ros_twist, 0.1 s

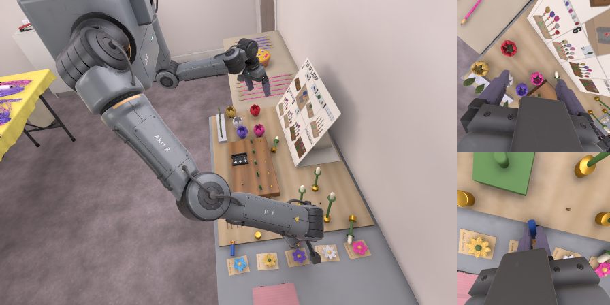R 438 -347 24, 0 24 -97, 91 41 10, 13. L 423 280 215, 17 1 -99, 61 -78 10, 94. Base. Camera 293 -759 928, -4 69 -72, 99 -8 -13

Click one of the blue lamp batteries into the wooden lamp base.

right_twist: {linear: {x: -0.018, y: 0.048, z: 0.110}, angular: {x: 0.00, y: 0.00, z: 0.00}}
right_gripper: {position: 0.000}
left_twist: {linear: {x: 0.000, y: 0.000, z: 0.000}, angular: {x: 0.00, y: 0.00, z: 0.00}}
left_gripper: {position: 0.094}
cmd_vel: {linear: {x: 0.000, y: 0.000}, angular: {z: 0.00}}
